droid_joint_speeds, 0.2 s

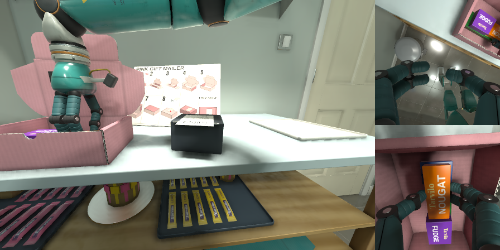R joints 126 34 -88 79 -77 81 93, 532 32 846, 0 0 -100, -93 37 0, 35, tips 0 -26 145, 12 26 146, -12 26 146. L joints 150 97 -103 118 -68 83 -40, 454 277 989, 14 -10 -98, 0 -99 10, 24, tips 0 21 130, 12 -20 131, -12 -20 131. Torso joints 363. Base. Head -28 14. Camera 175 -44 935, 86 -46 -24, -47 -88 0

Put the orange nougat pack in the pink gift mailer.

[0.00, 0.00, 0.00, -0.01, 0.00, 0.00, 0.00, 0.74, 0.000, -0.085, 0.025, 0.000, 0.072, 0.017, 0.000, 0.068, 0.016, 0.00, 0.00, 0.00, 0.00, 0.00, 0.00, 0.00, 0.81, 0.000, 0.000, 0.000, 0.000, 0.000, 0.000, 0.000, 0.000, 0.000, 0.000, 0.000, 0.000, 0.00, 0.00, 0.00]
